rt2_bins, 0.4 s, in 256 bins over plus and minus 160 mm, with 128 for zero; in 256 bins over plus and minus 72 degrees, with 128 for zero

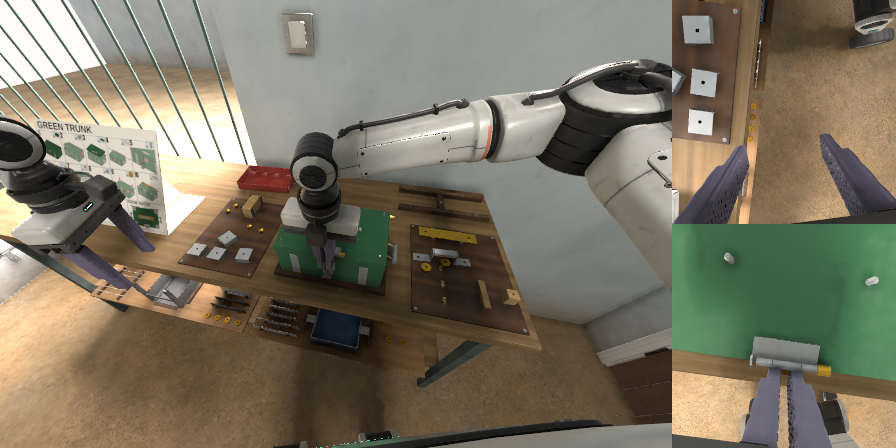R 438 -14 905, 6 -2 -100, -31 -95 0, 9. L 448 371 941, 0 0 -100, -100 4 0, 76. Base. Head -6 46. Camera 150 -8 1322, 69 -7 -72, -10 -99 0

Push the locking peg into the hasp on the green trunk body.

0 128 128 120 128 128 128 255 128 128 128 128 128 128 104 128 128 128 128 128
